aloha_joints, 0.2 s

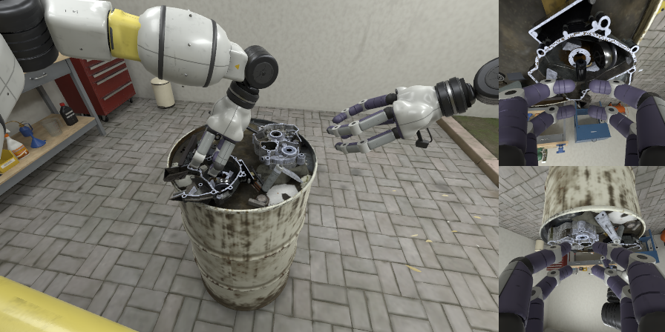R joints 92 43 -82 93 119 -52 -124, 802 -81 1066, 18 78 -60, -98 22 0, 45, tips 30 -35 234, 29 36 235, -29 35 235, -29 -35 234. L joints 117 25 -119 92 -68 104 -109, 646 323 969, -23 45 -86, -96 -26 12, 25, tips 29 26 210, 29 -25 210, -29 -25 210, -29 25 210. Torso joints 560. Camera 152 24 1434, 73 22 -65, 28 -96 0
[2.038, 0.433, -2.070, 1.614, -1.191, 1.819, -1.897, 0.13, 0.029, 0.026, 0.210, 0.029, -0.025, 0.210, -0.029, -0.025, 0.210, -0.029, 0.025, 0.210, 1.602, 0.752, -1.433, 1.626, 2.076, -0.914, -2.170, 0.22, 0.030, -0.035, 0.234, 0.029, 0.036, 0.235, -0.029, 0.035, 0.235, -0.029, -0.035, 0.234, 0.560]

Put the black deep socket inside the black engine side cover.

[2.093, 0.392, -2.070, 1.576, -1.132, 1.851, -1.911, 0.25, 0.029, 0.039, 0.217, 0.029, -0.042, 0.222, -0.029, -0.043, 0.222, -0.029, 0.042, 0.222, 1.600, 0.754, -1.433, 1.627, 2.076, -0.914, -2.171, 0.22, 0.030, -0.035, 0.235, 0.029, 0.036, 0.235, -0.029, 0.035, 0.235, -0.029, -0.034, 0.234, 0.560]
